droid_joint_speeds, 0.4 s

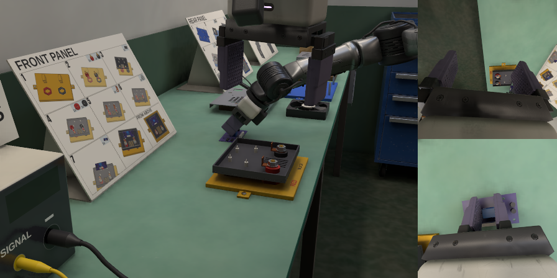R joints 61 69 -77 87 -128 44 48, 600 -531 26, 62 -15 -77, -24 -97 -1, 24. L joints 104 30 -87 91 103 -97 123, 547 114 294, 1 -5 -100, 87 -49 4, 94. Torso joints 241. Camera 585 619 410, 6 -94 -34, -100 -7 0

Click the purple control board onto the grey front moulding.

[0.02, 0.01, 0.01, 0.02, 0.02, 0.02, -0.01, 1.00, 0.00, 0.00, 0.00, 0.00, 0.00, 0.00, 0.00, 0.00, 0.000]
